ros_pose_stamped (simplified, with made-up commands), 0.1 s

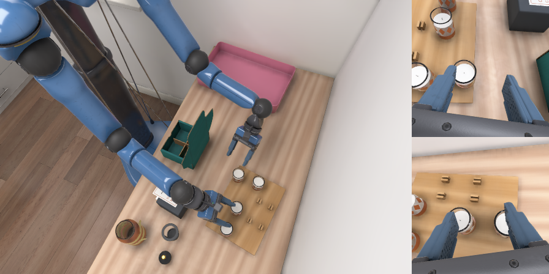R 709 -225 127, 67 21 -71, 30 -95 0, 66. L 626 -13 130, -3 -69 -72, -100 8 -4, 66. Base. Camera 792 -399 1123, -29 36 -89, 84 54 -6
right_pose: {position: {x: 0.7089, y: -0.2247, z: 0.1271}, orientation: {x: -0.914, y: -0.140, z: -0.377, w: 0.059}}
right_gripper: {position: 0.0657}
left_pose: {position: {x: 0.6257, y: -0.0129, z: 0.1304}, orientation: {x: 0.622, y: -0.687, z: 0.267, w: 0.262}}
left_gripper: {position: 0.0660}
base: {forward: 0.0000, left: 0.0000, turn_left: 0.000}

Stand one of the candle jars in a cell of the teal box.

right_pose: {position: {x: 0.7084, y: -0.2252, z: 0.1272}, orientation: {x: -0.914, y: -0.140, z: -0.377, w: 0.059}}
left_pose: {position: {x: 0.6250, y: -0.0135, z: 0.1309}, orientation: {x: 0.622, y: -0.687, z: 0.267, w: 0.262}}
base: {forward: 0.0235, left: 0.0186, turn_left: -0.053}
